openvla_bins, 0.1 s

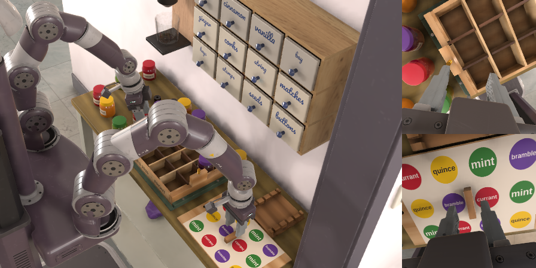R 99 266 1597, -4 71 70, 58 59 -56, 36. L -184 -55 1804, 21 71 67, -4 69 -72, 58. Base. Camera 1357, 4 -72 -70

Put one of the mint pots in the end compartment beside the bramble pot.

128 128 128 128 128 128 97 111 124 138 128 123 130 157 128 128 128
